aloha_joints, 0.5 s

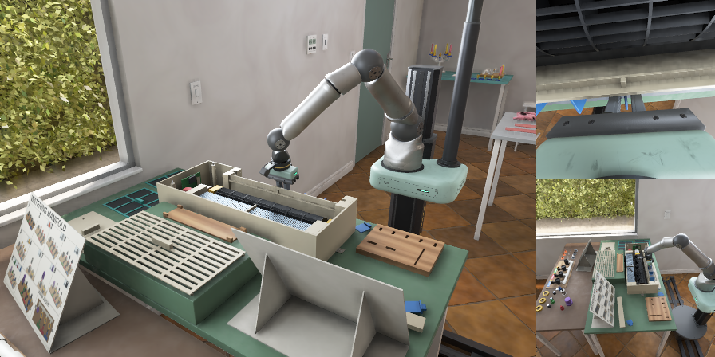R joints 9 44 -31 99 19 51 -47, 461 -285 72, -17 -2 -99, 0 -100 2, 16. Torso joints 498. Base. Camera 1522 414 688, -74 -54 -40, -58 82 -2
[0.162, 0.763, -0.534, 1.729, 0.329, 0.886, -0.813, 0.14, 0.498, 0.000, 0.000, 0.000]

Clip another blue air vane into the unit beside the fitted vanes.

[0.123, 0.654, -0.545, 1.708, 0.269, 1.011, -0.812, 0.14, 0.498, 0.000, 0.000, 0.000]
